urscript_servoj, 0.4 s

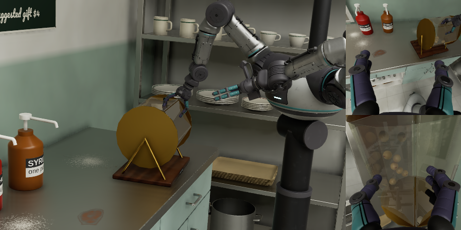R joints 146 22 -43 129 -33 20 29, 246 -419 255, 37 -31 -88, 68 -55 48, 60, tips 0 -36 96, 8 36 97, -8 36 97. L joints 145 45 38 137 -10 8 35, 307 30 409, 43 -80 -43, -88 -48 0, 83, tips 0 50 96, 8 -49 97, -8 -49 97. Torso joints 574. Camera 1063 1240 685, -43 -87 -24, -90 43 6
servoj([2.5517, 0.3917, -0.7475, 2.2460, -0.5769, 0.3481, 0.5050]) # right
rq_move(70) # right
set_thumb([0.000, -0.036, 0.096]) # right
set_index([0.008, 0.036, 0.097]) # right
set_middle([-0.008, 0.036, 0.097]) # right
servoj([2.5352, 0.7797, 0.6584, 2.3938, -0.1708, 0.1356, 0.6169]) # left
rq_move(0) # left
set_thumb([0.000, 0.050, 0.096]) # left
set_index([0.008, -0.049, 0.097]) # left
set_middle([-0.008, -0.049, 0.097]) # left
set_torso([0.574])

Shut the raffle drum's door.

servoj([2.4962, 0.4108, -0.7295, 2.2261, -0.5594, 0.3806, 0.4996]) # right
rq_move(104) # right
set_index([0.008, 0.035, 0.097]) # right
set_middle([-0.008, 0.035, 0.097]) # right
servoj([2.5292, 0.7731, 0.6635, 2.3871, -0.1695, 0.1355, 0.6188]) # left
